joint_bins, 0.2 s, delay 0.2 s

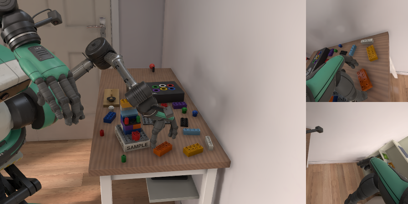R joints 160 18 -78 79 -87 105 -118, 535 -2 286, 0 0 -100, 100 0 0, 96, tips 15 -12 123, 21 106 124, 4 106 125, -13 107 122, -28 104 102. L joints -8 138 39 97 93 -95 113, 612 339 48, 0 0 -100, -21 -98 0, 78, tips 14 0 124, 24 -93 125, 7 -93 125, -10 -40 66, -21 -39 59. Torso joints 33. Base. Camera 956 -316 537, -46 78 -43, 85 53 4

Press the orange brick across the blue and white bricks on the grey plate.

128 128 128 128 128 128 128 255 128 128 128 128 128 128 128 128 128 128 128 128 128 128 128 127 125 126 133 125 132 133 207 128 128 128 128 128 128 128 128 128 128 128 128 128 128 128 128 128 128 128
